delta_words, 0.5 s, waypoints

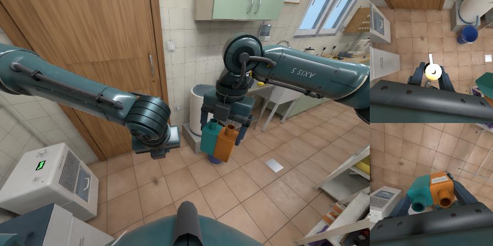R 103 252 264, 0 100 0, 83 0 -55, 95. L -77 315 254, -8 91 41, 98 0 19, 33. Base. Head 1 39. Camera 576, 0 63 78, 100 0 0

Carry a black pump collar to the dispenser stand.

R right 0 close 4 L right 0 tipaway 0 close 9 B520495484
